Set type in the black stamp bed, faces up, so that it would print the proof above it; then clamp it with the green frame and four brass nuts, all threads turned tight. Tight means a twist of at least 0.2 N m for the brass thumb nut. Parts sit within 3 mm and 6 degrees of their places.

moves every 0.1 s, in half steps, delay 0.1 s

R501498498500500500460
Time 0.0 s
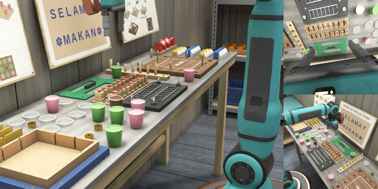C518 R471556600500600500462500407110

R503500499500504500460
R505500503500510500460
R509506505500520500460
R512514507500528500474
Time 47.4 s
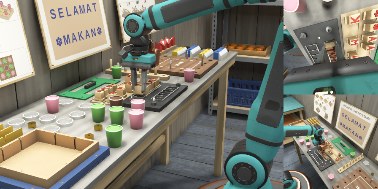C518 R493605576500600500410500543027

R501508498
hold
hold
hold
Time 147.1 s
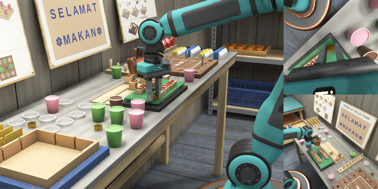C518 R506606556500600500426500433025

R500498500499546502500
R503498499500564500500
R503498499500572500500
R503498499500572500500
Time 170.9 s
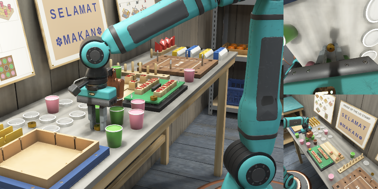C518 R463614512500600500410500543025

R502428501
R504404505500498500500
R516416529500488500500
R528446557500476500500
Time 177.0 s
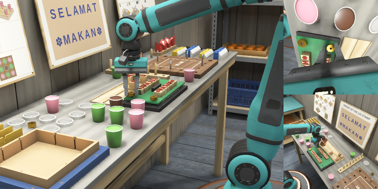C518 R487605565500600500403500524025

R503500499500632500500
R503500499500634500500
R503500499500634500500
R503500499498632499500
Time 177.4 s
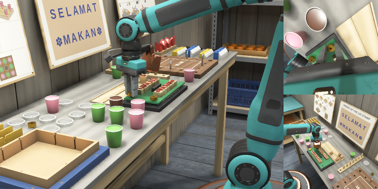C518 R487606565500600501451499587025

R503500499498624499500
R503500499498588499500
hold
R503500499500514500500
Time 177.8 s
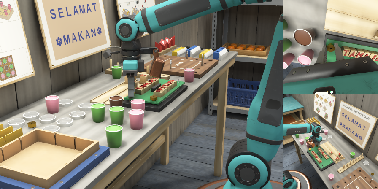C518 R487606565500600500507500600025

hold
hold
hold
R503498499500500500500
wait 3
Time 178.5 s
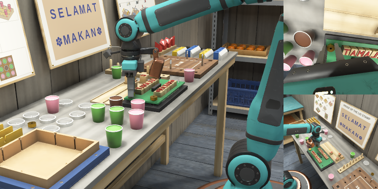C518 R487606565500600500509500600025

R503498499500496500510
R503498499500486500508
R503498499500448500500
R500498500500408500500
R500498500500378500500
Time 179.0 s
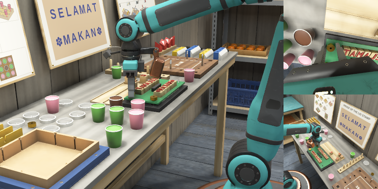C518 R487606565500600500491500600033

R500498500500368500500
R501498498500366500500
R503498499500366500500
R503498499502366501500
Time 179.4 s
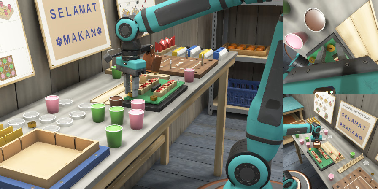C518 R486606565500600500423500564033

R503498499502366501500
R501498498500366500500
R501498498500366500500
R500498500500366500500
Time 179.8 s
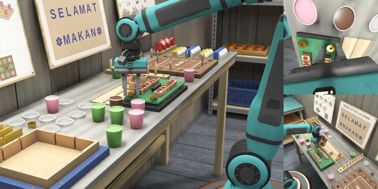C518 R487606565500600500401500487033

R502498501499366502500
R503498499499366502500
R503498499500368500500
R503498499500368500500
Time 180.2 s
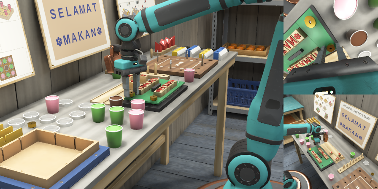C518 R487606565500600500442500418033

R502498501500366500500
R502498501500366500500
R501498498499366502500
R501498498500366500500
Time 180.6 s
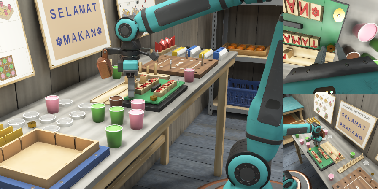C518 R487606565500600500520500402033

R501498498500366500500
R502498501500366500500
R502498501500366500500
R502498501500366500500
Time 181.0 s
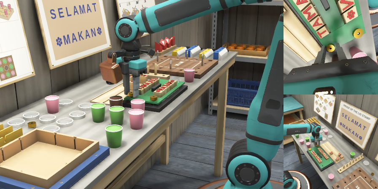C518 R487606565500600500585500448033

R503498499500366500500
R501498498500368500500
R501498498501368498500
R500498500501366498500
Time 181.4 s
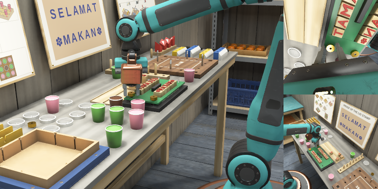C518 R487606565500600500596500527033

R502498501501374498482
R502498501500414500500
R503498499500466500500
R503498499500536500500
